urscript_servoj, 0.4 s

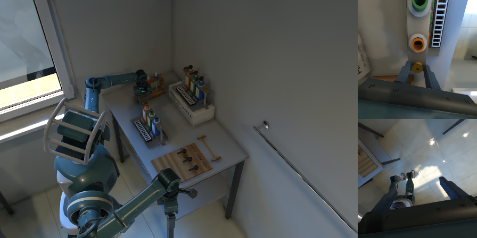R joints -9 134 36 95 -43 103 -151, 362 -316 472, 0 0 -100, 0 -100 0, 110. L joints 31 95 -43 75 -83 81 80, 328 654 147, 0 0 -100, -99 -15 0, 35. Torso joints 406. Base. Camera 282 -953 1640, 12 68 -72, 99 -16 1
servoj([-0.1596, 2.3380, 0.6239, 1.6634, -0.7570, 1.7940, -2.6381]) # right
rq_move(0) # right
servoj([0.5465, 1.6633, -0.7432, 1.3090, -1.4481, 1.4057, 1.3959]) # left
rq_move(174) # left
set_torso([0.406])
set_base([0.000, 0.000, 0.0000])

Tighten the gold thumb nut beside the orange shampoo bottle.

servoj([0.5208, 1.6624, -0.7176, 1.3036, -1.4448, 1.4091, 2.3091]) # left
